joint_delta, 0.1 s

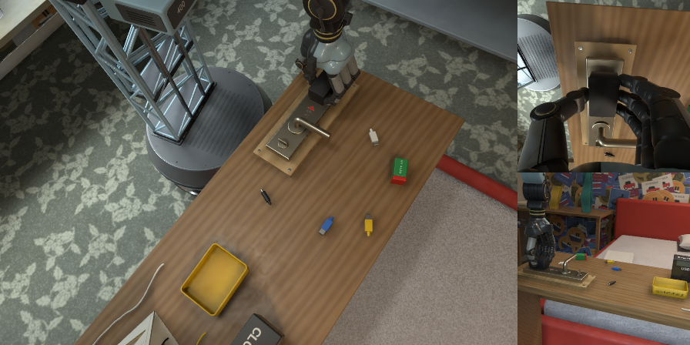R joints 12 30 6 127 -8 23 12, 561 -63 855, 0 0 -100, 98 -21 0, 42, tips 0 -34 176, 30 31 178, 0 31 178, -30 31 178. Torso joints 492. Camera 742 -608 1626, -27 31 -91, 90 42 -13

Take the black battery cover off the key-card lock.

R515476518498493528507485t500524492i500487496m500487497r500486496
